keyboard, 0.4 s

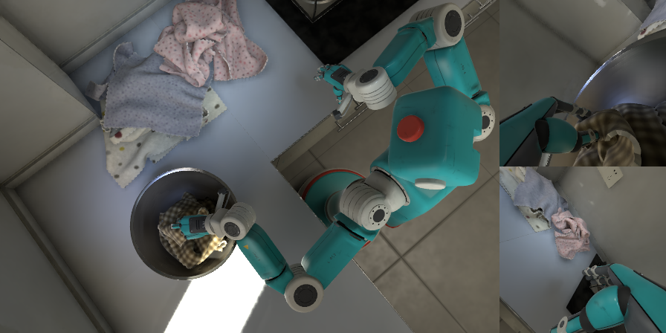R 169 824 328, 0 100 0, -63 0 78, 63, tips 10 -8 81, 14 69 82, 3 70 83, -8 70 80, -19 69 68. L -155 913 34, -35 94 -3, 93 35 8, 21, tips 10 -22 83, 17 -51 86, 4 -54 85, -7 -27 40, -14 -26 37. Camera 1038, -1 98 18, 100 1 0

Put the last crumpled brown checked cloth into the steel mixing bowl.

L> z43 thumb 0 1 0 index 0 -4 -1 middle 1 -2 0 little -1 0 1
